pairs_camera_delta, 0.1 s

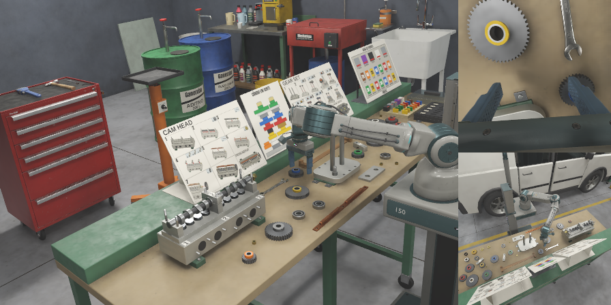R 290 60 1892, 8 92 39, -59 -27 76, 88. Base. Camera 906, -9 -91 -40

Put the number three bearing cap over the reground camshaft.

position x=+4 y=-14 z=+0 | base forward=+0 left=+0 turn_left=+0.0
